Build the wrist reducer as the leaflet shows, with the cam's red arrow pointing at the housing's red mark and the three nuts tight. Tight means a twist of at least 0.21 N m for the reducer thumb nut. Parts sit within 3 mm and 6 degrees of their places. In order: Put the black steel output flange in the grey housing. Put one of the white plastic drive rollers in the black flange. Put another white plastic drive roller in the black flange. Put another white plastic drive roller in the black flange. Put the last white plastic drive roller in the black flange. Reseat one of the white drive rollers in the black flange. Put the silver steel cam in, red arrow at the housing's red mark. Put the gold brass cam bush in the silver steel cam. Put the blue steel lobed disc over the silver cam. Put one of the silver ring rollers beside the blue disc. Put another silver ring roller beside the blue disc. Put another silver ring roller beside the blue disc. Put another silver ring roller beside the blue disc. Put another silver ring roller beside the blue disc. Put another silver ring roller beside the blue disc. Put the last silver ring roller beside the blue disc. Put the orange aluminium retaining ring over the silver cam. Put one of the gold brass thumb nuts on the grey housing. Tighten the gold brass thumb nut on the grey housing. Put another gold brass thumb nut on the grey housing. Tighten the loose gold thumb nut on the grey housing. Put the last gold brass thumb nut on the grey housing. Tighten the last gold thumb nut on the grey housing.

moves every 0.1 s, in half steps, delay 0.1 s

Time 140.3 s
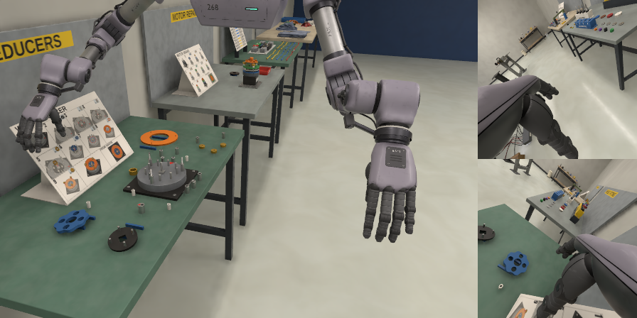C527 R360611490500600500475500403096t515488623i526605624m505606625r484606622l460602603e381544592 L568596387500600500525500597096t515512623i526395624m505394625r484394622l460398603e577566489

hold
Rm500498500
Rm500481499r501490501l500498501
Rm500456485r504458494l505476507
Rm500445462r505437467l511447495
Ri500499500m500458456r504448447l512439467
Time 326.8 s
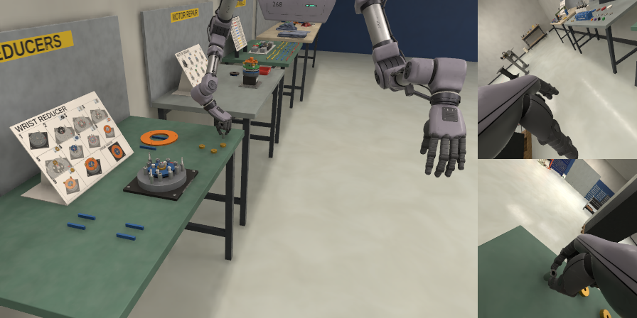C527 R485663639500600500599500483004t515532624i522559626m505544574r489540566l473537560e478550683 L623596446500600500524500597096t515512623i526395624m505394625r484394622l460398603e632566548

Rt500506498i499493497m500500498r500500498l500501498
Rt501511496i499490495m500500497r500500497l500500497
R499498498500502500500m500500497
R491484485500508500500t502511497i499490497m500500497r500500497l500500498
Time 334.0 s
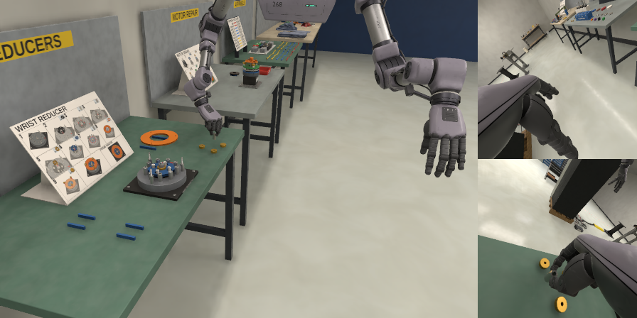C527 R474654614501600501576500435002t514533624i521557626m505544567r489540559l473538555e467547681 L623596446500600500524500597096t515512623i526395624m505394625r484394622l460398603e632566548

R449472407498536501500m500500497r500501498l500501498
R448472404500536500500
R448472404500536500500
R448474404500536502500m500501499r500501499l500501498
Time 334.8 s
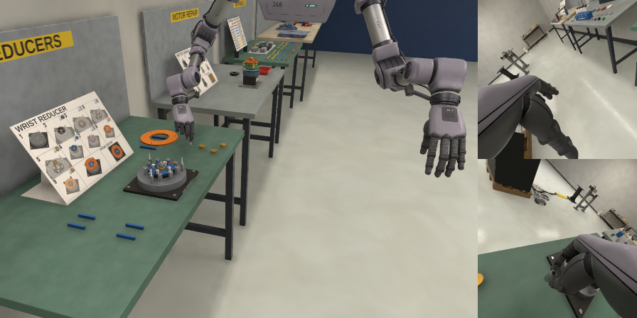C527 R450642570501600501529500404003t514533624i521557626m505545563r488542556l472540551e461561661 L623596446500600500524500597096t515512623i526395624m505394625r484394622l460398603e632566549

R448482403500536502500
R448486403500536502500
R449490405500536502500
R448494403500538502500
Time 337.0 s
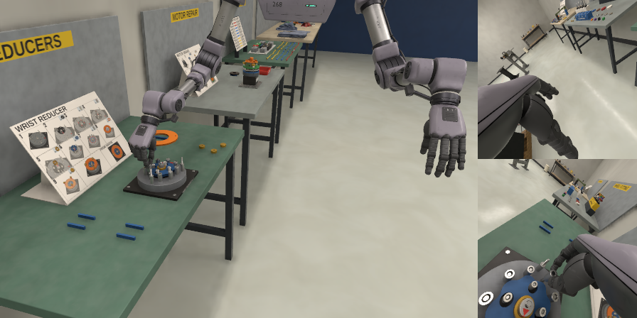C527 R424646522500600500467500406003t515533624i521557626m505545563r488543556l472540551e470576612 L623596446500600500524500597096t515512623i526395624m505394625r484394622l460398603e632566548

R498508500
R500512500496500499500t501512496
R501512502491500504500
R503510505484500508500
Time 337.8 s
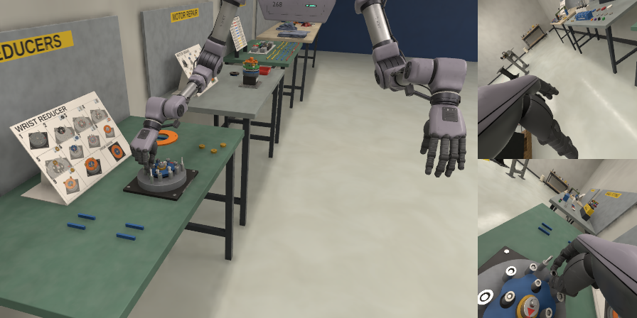C527 R423650522498600491467491406002t514533624i521557626m505545563r488543556l472540551e471577614 L623596446500600500524500597096t515512623i526395624m505394625r484394622l460398603e632566548

R499518498510500494500
R498508500
hold
R500504500
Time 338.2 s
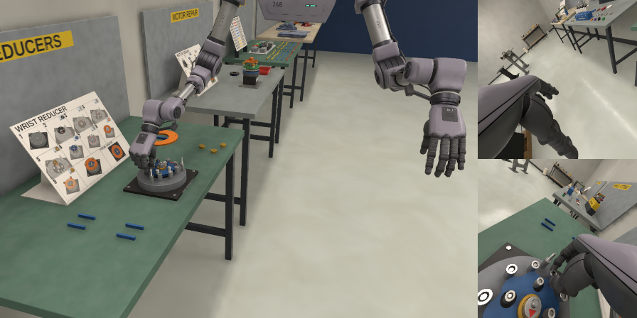C527 R423653521501600497467497406003t514533624i521557626m505545563r488543556l472540551e471576609 L623596446500600500524500597096t515512623i526395624m505394625r484394622l460398603e632566548

Rt503511497
hold
Rt502509498i499491497
Rt501503499i500497499
Rt500499500i500501500
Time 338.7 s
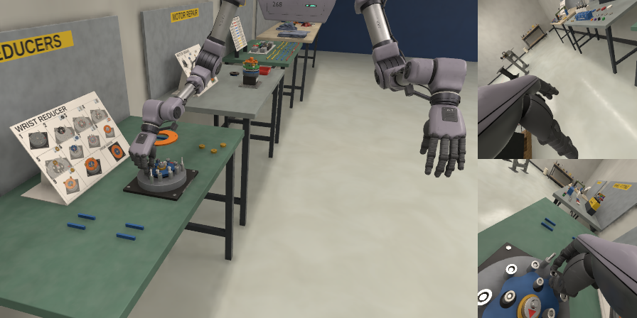C527 R423653521501600497467497406003t514533624i521557626m505545563r488543556l472540551e471576609 L623596446500600500524500597096t515512623i526395624m505394625r484394622l460398603e632566549

hold
Rt500499500i500501500
Rt500499500i500501500
R501504502t500497500i500503500
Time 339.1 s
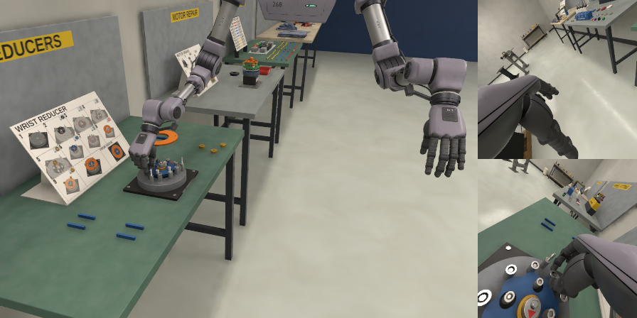C527 R423653521501600497467497406005t514531624i521558626m505545563r488543556l472540551e471576609 L623596446500600500524500597096t515512623i526395624m505394625r484394622l460398603e632566548

Rt500494500i500507500m500499503r500499503l500499503
Rt501493501m500499507r500498506l501498505
Rt501493501m500498507r500497507l501498506
R501500502t501493501m500500506r500498506l500499505
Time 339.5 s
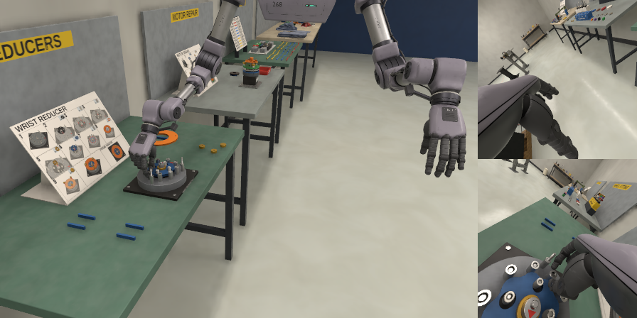C527 R423653521501600497467497406010t514529623i522564626m505544566r488542559l473539553e471576609 L623596446500600500524500597096t515512623i526395624m505394625r484394622l460398603e632566548

R503482503t501493501m500500505r500499504l500500504
R501460502m500501504
R498438500t500502500r500500502
R498434500t500505500r500500501
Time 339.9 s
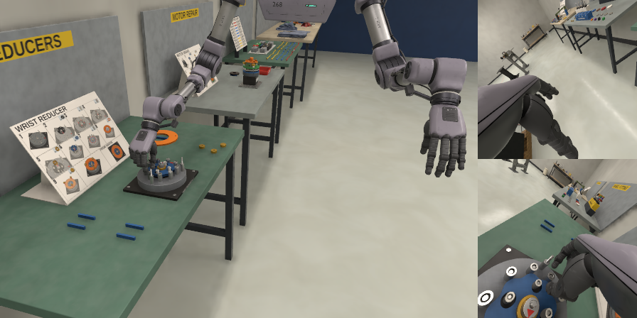C527 R423649522501600497467497406018t515522625i522565626m505543573r489540565l473538559e470576612 L623596446500600500524500597096t515512623i526395624m505394625r484394622l460398603e632566548

R500444500t500506500
R500466500
R500484500
R500494500
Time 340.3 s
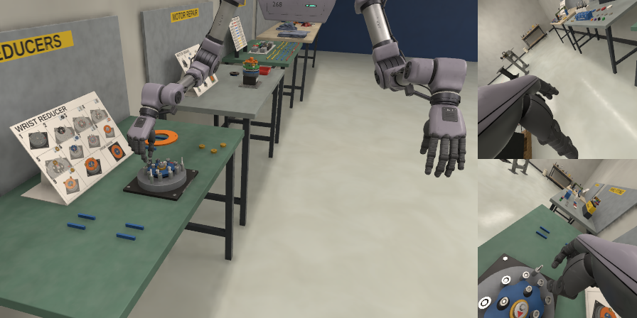C527 R423638522501600497467497406012t515527625i522565626m505544574r489540566l473538559e468576616 L623596446500600500524500597096t515512623i526395624m505394625r484394622l460398603e632566548

hold
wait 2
Rt499496500i500506501
Rt499484502i502519503
Rt500470501i503530501
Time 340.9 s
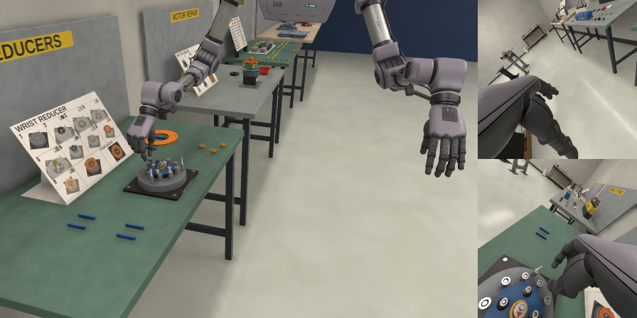C527 R423637522501600497467497406013t515527625i522566626m505544574r489540566l473538559e468575617 L623596446500600500524500597096t515512623i526395624m505394625r484394622l460398603e632566548

Rt500467498i503532497
Rt500475496
Rt500487497
hold
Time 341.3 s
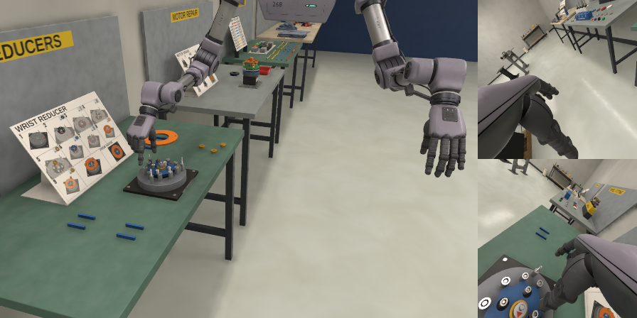C527 R423637522501600497467497406067t515491624i526603625m505544574r489540566l473538559e468575617 L623596446500600500524500597096t515512623i526395624m505394625r484394622l460398603e632566548

hold
hold
hold
B500500495
B500500485
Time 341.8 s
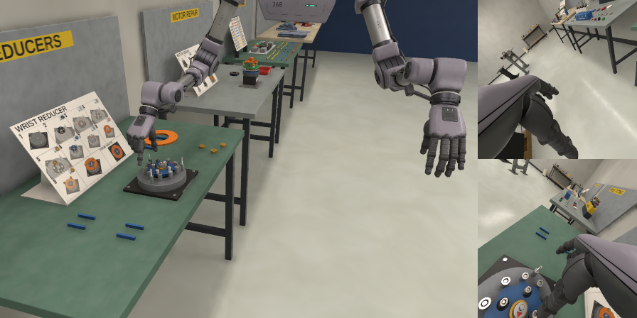C527 R423637522501600497467497406071t515488623i526604625m505544574r489540566l473538559e468575617 L622596446500600500525500597096t515512623i526395624m505394625r484394622l460398603e631566548

B500500475
B500500465
B500500455
B500500447
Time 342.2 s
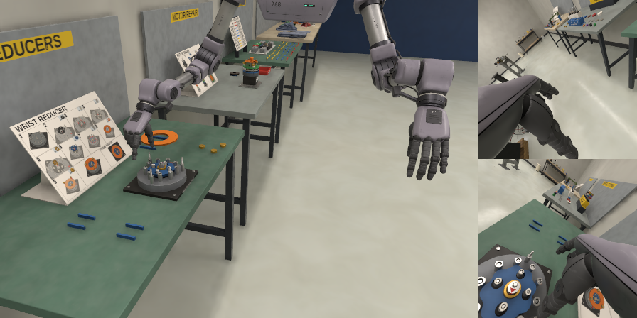C527 R416637533501600497459497409071t515488623i526604625m505544574r489540566l473538559e468575623 L608596441500600500533500594096t515512623i526395624m505394625r484394622l460398603e627566543

B500500440
B500500434
B500500429
B500500424
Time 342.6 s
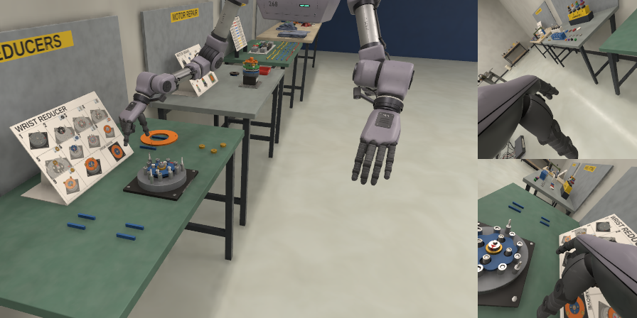C527 R403637561500600496443497418071t515488623i526604625m505544574r489540566l473538559e470575638 L574596435500600500550500587096t515512623i526395624m505394625r484394622l460398603e613566532

B500500422
B500500421
B500500421
B500500423
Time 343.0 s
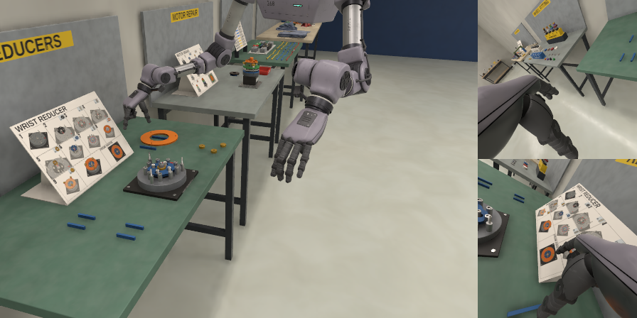C527 R394637604499600496423497436071t515488623i526604625m505544574r489540566l473538559e481575663 L525596436500600500571500570096t515512623i526395624m505394625r484394622l460398603e585566519

B500500425
B500500431
B500500436
B500500442
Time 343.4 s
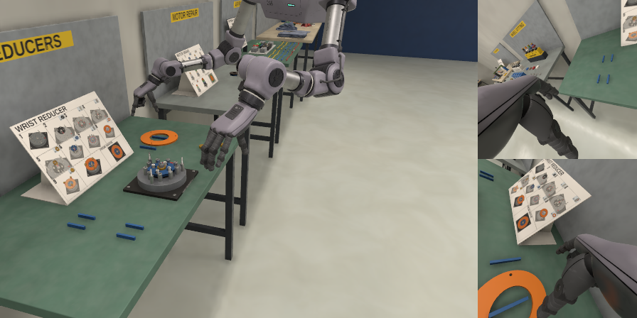C527 R394637636499600496412497452071t515488623i526604625m505544574r489540566l473538559e490575675 L491596446500600500583500555096t515512623i526395624m505394625r484394622l460398603e569566516

B500500450
B500500459
B500500469
B500500478
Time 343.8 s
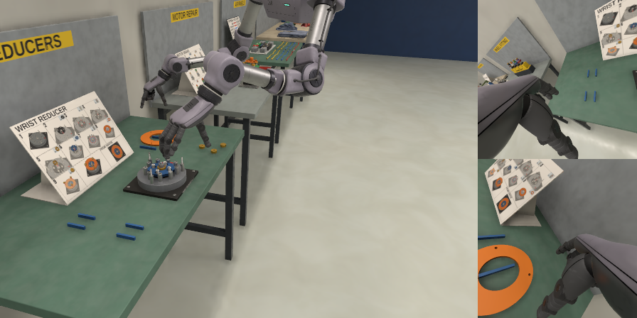C527 R399637659498600497406497465071t515488623i526604625m505544574r489540566l473538559e500575685 L468596457500600500590500543096t515512623i526395624m505394625r484394622l460398603e553566515

B500500488
hold
hold
R514504487500498500500t500501500i499495501 B500500500
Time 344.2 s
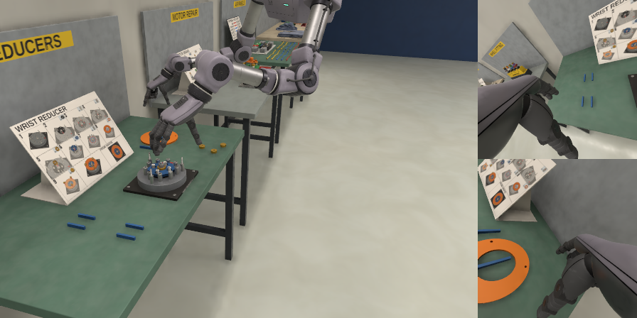C527 R400637664498600497405497468071t515488623i526604625m505544574r489540566l473538559e503575687 L463596460500600500592500540096t515512623i526395624m505394625r484394622l460398603e549566515

R527514474500496500500t500504501i499491501
R546538458502492499500t500508501i499489501
R552556447502490499500t500510501i499490500
R555568444502490499500t500511500i499490494
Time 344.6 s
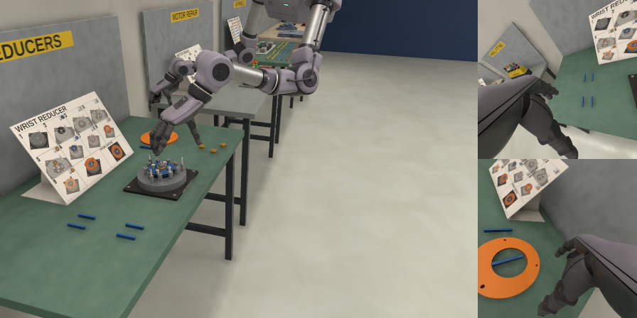C527 R407642657499600498407498464060t515494624i525594626m505544574r489540566l473538559e507577683 L463596460500600500592500540096t515512623i526395624m505394625r484394622l460398603e549566515

R554570448502492499500t500510496i499489490
R549568452502492499500t500511491i499490486
R543562459502492499500t500511487i500496493
R528548472t500506492i500497494
